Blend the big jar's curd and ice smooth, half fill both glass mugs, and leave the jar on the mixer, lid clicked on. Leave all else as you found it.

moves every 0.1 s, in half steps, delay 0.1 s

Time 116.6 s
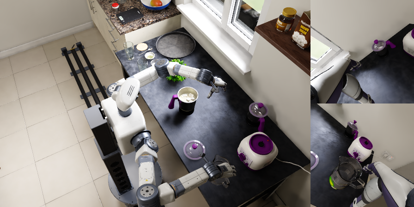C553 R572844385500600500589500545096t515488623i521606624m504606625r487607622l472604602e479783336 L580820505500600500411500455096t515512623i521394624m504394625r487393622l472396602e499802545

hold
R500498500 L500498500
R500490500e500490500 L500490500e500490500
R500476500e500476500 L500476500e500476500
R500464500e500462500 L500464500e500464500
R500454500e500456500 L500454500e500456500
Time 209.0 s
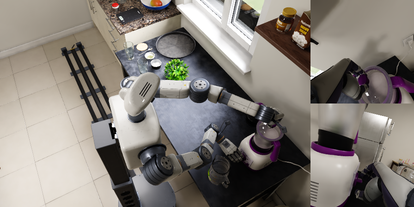C553 R609873426557579478533453418044t514518624i521576625m504577625r488577622l473579610e543809392 L641800434507600505418509444012t514474623i523442627m502451624r488453622l472451609e543753457

R482474504509498506500t501497500 Lt499462484i495530486m502506497
R478472512513494507500t501496500i500503500m500503500r500503500l500503500 Li495529487m501509495
R475476520519488510500 Lt498462484i494528488m500513492
R468480530524480510500t500498500 Li494529487m501510495
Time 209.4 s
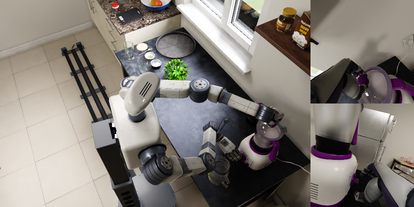C553 R604868428554583487538462416051t515514624i521580625m504580625r488580622l473582610e547811382 L641800434507600506418509444012t513474622i523442627m502451624r488453622l472451609e543753457

R464480540528476508500 Li495530486m502507496
R468476539528472505500 Lm502505497
R476468530530470504500e519500438
R490460516530470501500e526492428
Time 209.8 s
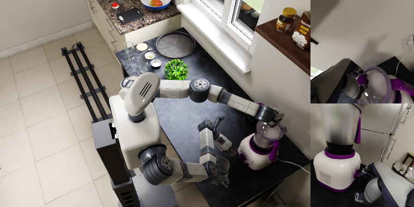C553 R598863436551585512554479419052t515513624i521580625m504581625r488581622l473583610e549812371 L641800434508600505418509444012t513473622i523442628m502451624r488453622l472451609e543753458

R501452504531470500500e527486418 Lt502463484m502507496
R515448490531472497500e526484408
R527444478532472495500e523478396
R539444466532472495500e520472388
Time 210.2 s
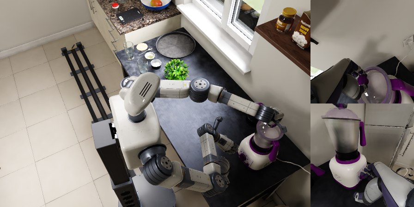C553 R599853436547579539569494428052t515513624i521580625m504581625r488581622l473583610e554809354 L641800434508600505418509444012t513473622i524442628m503450624r488453622l472451609e543753458

R546444456532472495500e514464380
R550450446534472497500e504460375 Lt503463484
R550456440534474497500e494456374
R551462433532472495500e484454376
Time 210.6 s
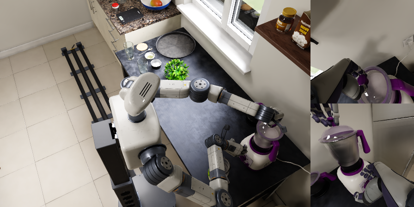C553 R606843429541569560580505440052t515513624i521580625m504581625r488581622l473583610e556804337 L641800434508600505418509444012t513473622i524442628m503451624r488453622l472451609e543753458

R547466432531472494500e476452384
R542470429531472494500e462462390
R537472427531470494500e448476402 Lt504463485
R532476430531470494500e440490416 L504512501499502501500
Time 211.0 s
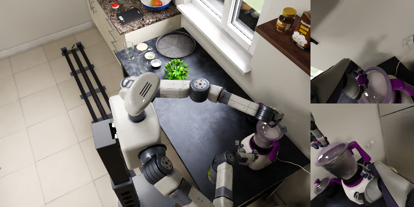C553 R614835415528550582591514460052t515513624i521580625m504581625r488581622l473583610e549794310 L641800434508600505418509444012t513473622i524442628m503450624r488453622l472451609e543753458

R532476430531470491500e438498431 L504510501499506501500
R529478433532470490500e444504448 L504510501499508501500
R530480437532472490500e454508464 L504508501499512501500
R533480443534476491500 L504508501500514503500
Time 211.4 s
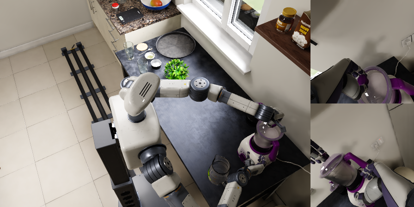C553 R619830403515533593597514479052t515513624i521580625m504581625r488581622l473583610e541794301 L641800434508600504416509446012t514473622i523442628m503451624r488453622l472451609e543753459

R539484446535478490500 L503508500499514501500t504462484i494531485
R547488451538480490500 L503508500499514501500
R557490458538482490500t500498500i500502500m500502500r500502500l500502500 L504508499499514501500
R570488476535484490500t500497500r500503500l500503500 L504508499499514501500
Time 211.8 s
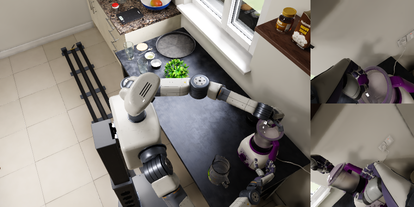C553 R626826393503510599599510496052t515513624i521580625m504581625r488581622l473583610e537797299 L641800435508600504412509453012t516474623i524442627m503451624r488453622l472451609e543754463

R583484492534484488500i500502500 L504508499499512501500
R579484510528486488500
R567482518520490491500
R541488515510494493500
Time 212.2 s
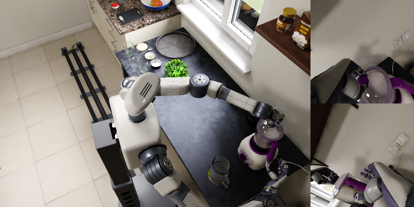C553 R640822392492489599600502508057t515511624i521582625m504582625r488584622l473586610e546802313 L641800434508600504410509458012t514474623i524442627m503451624r488453622l472451609e543754466

R520494505503498497500
hold
Lt505462484i494531486m502507497
hold
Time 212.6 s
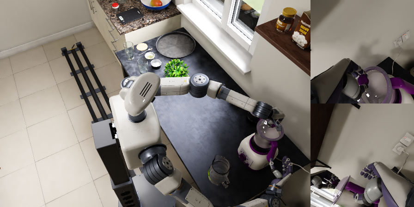C553 R643820393490487599600500510057t515511624i521583625m504582625r488584622l473586610e551802321 L641800434508600504409509459012t515473623i524442628m504451624r488453622l472451609e543754466

L501508501499502501500
L503508500i494533485m501509495
R506504500
hold
hold
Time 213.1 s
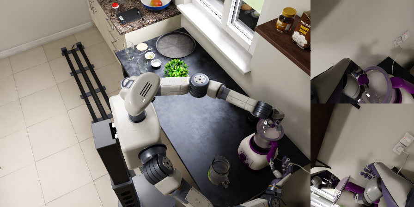C553 R643820393491487599600500510057t515511624i521583625m504582625r488584622l473586610e551802321 L641800434508600504409509459012t515474623i524441628m504451624r488453622l472451609e543754466

hold
R499506513
R496512524501504501500
R493516541
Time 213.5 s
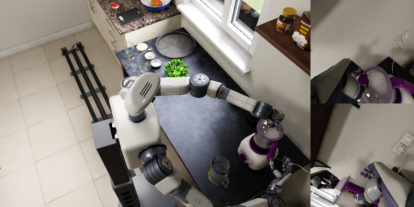C553 R643821394491487599600500509057t515511624i521583625m504582625r488584622l473586610e551802321 L641800434508600504409508459012t515474623i524441628m503451624r488453622l472451609e543754466

R492518548501506501500
R494514552
R496510550
R499504547
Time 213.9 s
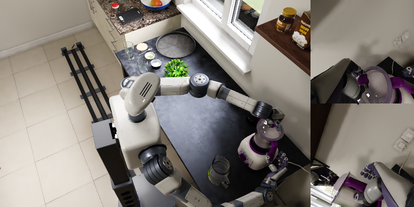C553 R642824403494486599600500506057t515511624i521583625m504582625r488584622l473586610e550806325 L641800434508600504409508459012t515474623i524441628m503451624r488453622l472451609e543754466

R499504544
R499504538
R500502528
R502502516
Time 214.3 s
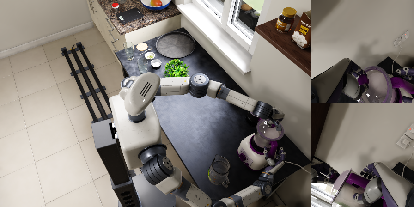C553 R641824412494486599600500506057t515511624i521583625m504582625r488584622l473586610e550808330 L641800434508600504409508459012t515474623i524441628m503451624r488453622l472451609e543754466

hold
hold
R503502500t500506500i500495500m500495500r500495500l500496500 Lt506462484i494533484m501508496
hold
Ri500495500m500495500r500495500
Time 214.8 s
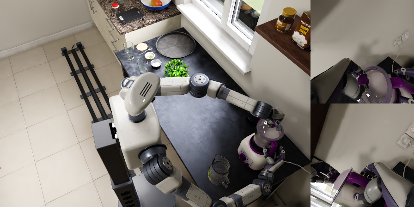C553 R641824413494486599600500506055t515512624i521582625m504581625r488583622l473584610e551808330 L641800434508600504409508459012t515474623i524441628m503451624r488453622l472451609e543754466

Rt500504500i500495500m500495500r500495500l500497500 Lm502506497
Rt500504500i500495500m500495500r500495500l500497500
Ri500495500m500495500r500495500l500497500
Rt500504500i500495500m500495500r500495500l500497500 Lm501508495
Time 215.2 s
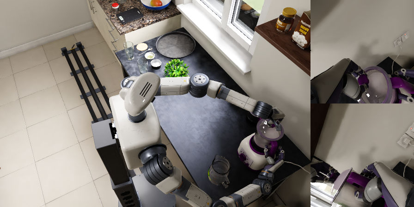C553 R641824413494486599600500506041t515518624i521574625m504574625r488576622l473580610e551808330 L641800434508600504409509459012t516474623i524442628m504451625r488453622l472451609e543754466

Rt500504500i500495500m500495500r500495500l500497500
Rt500504500i500495500m500495500r500495500l500497500
Rt500504500i500495500m500495500r500494500l500496500
Rt500504500i500495500m500495500r500494500
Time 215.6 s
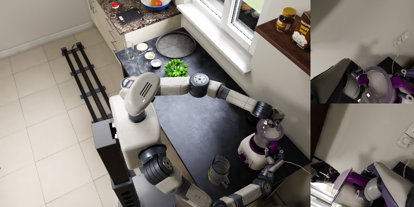C553 R641824413494486599600500506031t515522624i521568625m504568625r488569622l473576610e551808330 L641800434508600504409509459012t516474623i524442628m504451624r488453622l472451609e543754466

Rt500504500i500495500m500495500r500494500l500496500
Rt500504500i500495500m500495500r500494500l500496500
Rt500505500i500495500m500495500r500494500l500496500
Rt500505500i500495500m500495500r500494500l500495500
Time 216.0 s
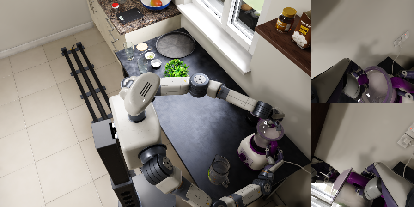C553 R641824413494486599600500506020t515527624i521562626m504562625r488562622l472571610e551808330 L641800434508600504409509459012t516474623i524442628m504451624r488453622l472451609e543754466

Rt499505500i500494500m500495500r500494500l500495500
Rt499505500i500494500m500495500r500494500l500494500
Rt500505500i500499500m500495500r500495500l500494500
Rt500500499m500495500l500494500
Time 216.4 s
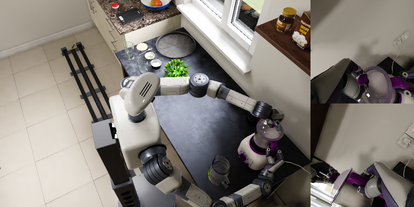C553 R641824413494486599600500506008t515533625i521556626m504556625r488554622l472565610e551808330 L641800434508600504409508460012t516474623i524442628m504451624r488453622l472451609e543754466

Rt502516494i499489496m500497498r500497499l500488500
Rt504531486i499479492m501494496
Rt506541477i498474487m501492494r500498500l501493499
Rt505539478l503494498
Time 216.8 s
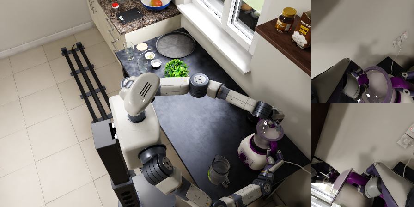C553 R641824413494486599600500506000t516537623i521553625m505548622r488550621l471556611e551808330 L641800434507600503409508460012t516474623i524442628m504451624r488453622l472451609e543754466

Rt504537479i498477488m500497498l503493498
Rt504536480i498478489
hold
hold
L506504506
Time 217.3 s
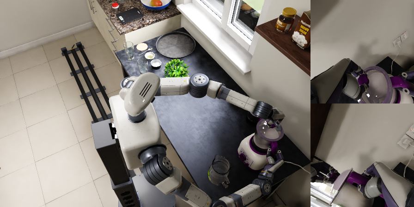C553 R641824413494486599600499506000t516538622i521553624m505545620r488549622l471556611e550808331 L641800434507600503409508459012t516474623i524442628m504451624r488453622l472451609e543754466

L506500506
Rt504536480l504493497 L506496506
L504492504
L504490504
Rt503536481i498479490l502496498 L503486503
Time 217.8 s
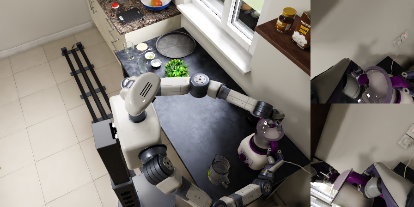C553 R641824413494486599600499506000t516539622i521553624m505545620r488549622l473555609e550808331 L641800434506600503409507459012t517474623i524442628m504451624r488453622l472451609e543754466

L503484503
L503480503
Rl501497499 L503478503
L500480503
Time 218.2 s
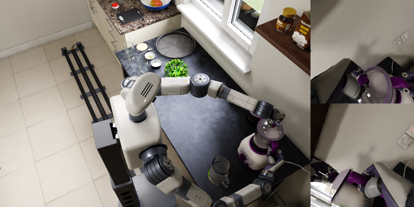C553 R642824413494486599600500506000t516539622i521552624m505545620r488549622l473556609e551808331 L641798434507600503409508459012t517474623i524442627m504451624r488453622l472451609e543753466

L501490501
L503494500
L501494499
L500492500
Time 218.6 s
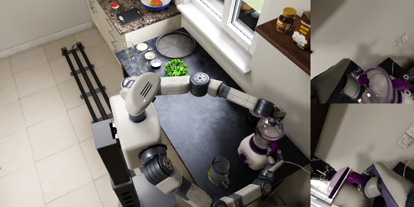C553 R641824413494486599600500506000t516539622i521552624m505545620r488549622l473556609e550808331 L642796434507600503409508459012t517474623i524442628m504451624r488453622l472451609e543752466

Rt503535481
hold
L500500500
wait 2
R501500499506502500500 L496486504
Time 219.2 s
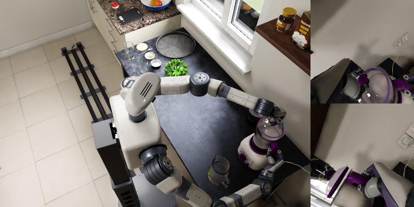C553 R641824413494486599600500506000t516539622i521552624m505545620r488549622l473556609e551808331 L641795434507600503409508459012t517474623i524442628m504451624r488453622l472451609e543751466

R501500499511502500500t502534482 L490474510
R501498499517504500500 L479460521500502500500
R500498500521504498500 L467460534500504500500
R500498500527506498500 L448468553500508500500e480478609
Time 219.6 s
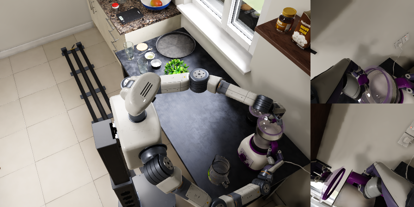C553 R642824413496477597600499504000t516540622i521553625m505545620r488549622l474555609e549811334 L638789438508600503409508460012t517474623i524442628m504451624r488453622l472451609e543749474

R500496500528506497500 L433484569500512500500
R501490501527504498500t503533483i497476488l499498499 L423496582500516500500
R500484503525504497500 L418502587500518500500
R499472504521502498500 L416506586499518499500
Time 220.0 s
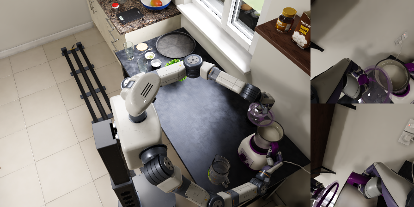C553 R642824412498465593600497501000t516540621i522554625m505545620r488547620l474553608e549813339 L627787450509600503406509468012t517474623i524442628m504451624r488453622l472451609e538747493

R497462503518502498500 L415510585499516499500e429512618
R496454501516500498500i497475487r500500501e493500504 L415516582500516500500e422512608
R493446504514500500500e496506504 L418524579500518500500e419514597
R487444504e487512479 L420532579500518500500e413522589
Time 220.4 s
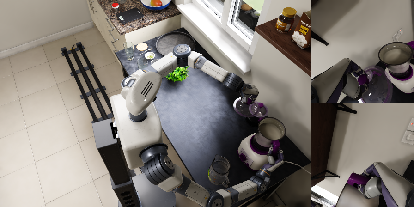C553 R642818413499457590600497500000t515540621i521554625m505545620r488546619l473553608e547814341 L609791468510600501403510480012t517474623i524442628m504451624r488453622l472451609e520751522

R486434503 L425532580500516500500e409520582
R480430500508500500500r500502502 L422536580500516500500e405520575
R475426503e483504466 L422534577499516499500e399518566
R467420502e481502468 L422536577499516499500e395516559
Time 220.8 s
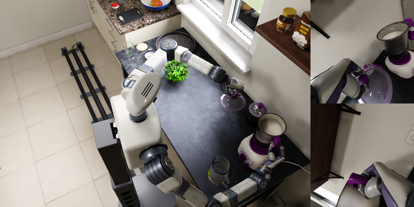C553 R640808413499456590600497500000t515540621i521554625m505545620r488546618l473553608e546815335 L597797482510599500401510489012t517474623i524442628m504451624r488453622l472451609e507753533

R462422502508500500500t503532484r500503502e477498469 L423534579500516497500
R446440501508502500500e463516469 L422538580501518499500
R431456499e447526471 L422534577501518499500
R411472497507504498500i497474487r499504503e429538473 L423534579500516500500
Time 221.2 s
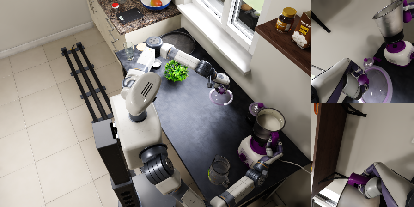C553 R631796413501456590600497498000t515540621i521554625m505545620r489547618l473553608e539816326 L581805499512599499401512502012t517474623i524442628m504451624r488453622l472451609e481756545

R398480496507504498500e415542476 L422534577499516499500
R391486494507504498500e406544481 L422534577499516499500
R391486494507504498500e402540489 L420536579501516499500
R390488496507504498500e400536494 L423536579501516499500
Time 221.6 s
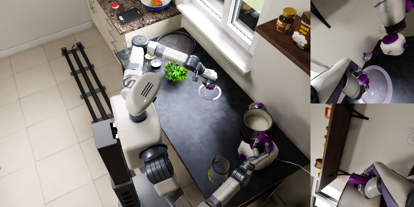C553 R615794411503456590600497495000t515540621i521554625m505545620r488547618l473553608e527822321 L569811512512599498401513511012t517474623i524442628m504451624r488453622l472451609e465757548

R392488496507504498500e397532497 L425536580500518500500
R391488494507504498500e395528501 L425536580499518499500
R392488496507504498500i497473485r499505504l499499500e393524504 L425536580500518497500
R392488496510504498500e393518507 L425534577501516499500
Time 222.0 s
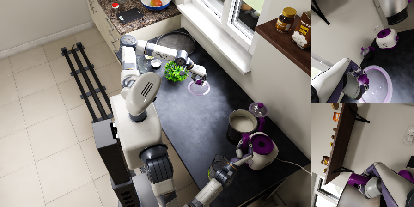C553 R595794410507457590600497491000t515540621i521554625m505545620r488547618l473553608e507827319 L555818527513599496403514522012t517474623i524442628m504451624r488453622l472451609e448755548

R392488496510504498500e390510507 L423536579501516499500
R394488494e390502507 L423536579500518500500
R401488496507504498500i498474486r499506504l501498500e395496507 L425536577500518497500
R417490497e411494508 L426534576501518499500
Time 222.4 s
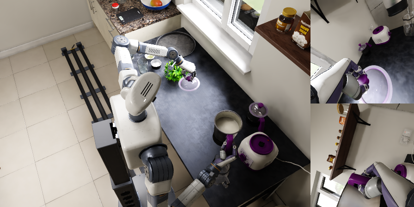C553 R573793408510456589599497488000t515540621i521554624m505545620r488547618l472552608e482828318 L539826544513599495407514534012t517474623i524442628m504451624r488453622l472451609e435753545

R438490498507502498500e432494509 L429534573501516499500
R463490500e462498508 L443526562500514500500
Re485502507 L458520543500510500500
L476510524500506500500
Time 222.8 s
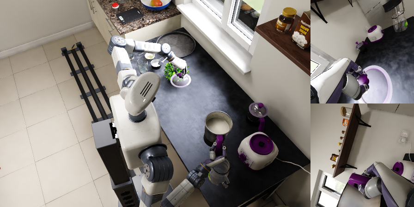C553 R565793408511456589599497486000t515540621i520554624m505545620r488546617l472551608e473827318 L528831556514599494410515541012t517474623i524442628m504451624r488453622l472451609e433753544

Ri499473486r499507505l501498500
hold
R496494501508500500500
hold
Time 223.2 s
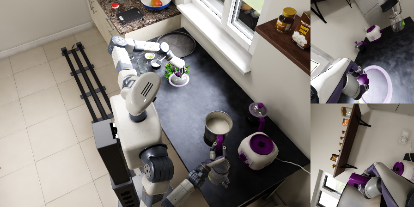C553 R565793408511456589599497487000t515540621i520554625m505545620r488546617l472550608e473827318 L526832558513599493411515543012t517474623i524442628m504451624r488453622l472451609e433753544

Rr499509505l500498499
R499494501507500498500 L500500500 B499502502
B499507506
B498516513
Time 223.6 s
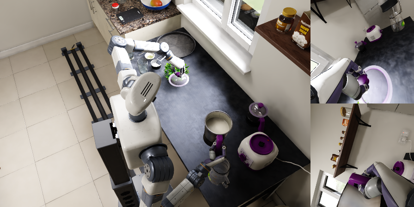C553 R565793408510455588599497487000t515540621i520554625m505545620r489546617l472549607e473827319 L525832558513599494411515543012t517474623i524442628m504451624r488453622l472451609e432753544

Ri498472485r499510506l501499500 B496525521
L493502507 B494534529
B494542536
L494500503500500497500 B494550542
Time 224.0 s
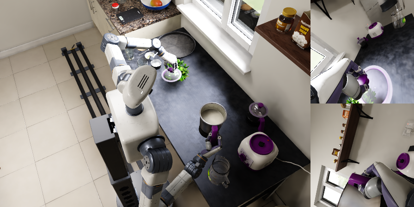C553 R560793425504455589600497493000t515540621i521554625m505545620r489546617l472549608e473827328 L510832572514599495408515537012t517474623i524442628m504451624r488453622l472451609e421753551

B495556546
Rr498511506l501498500 B497561550
B498566555
B500570558
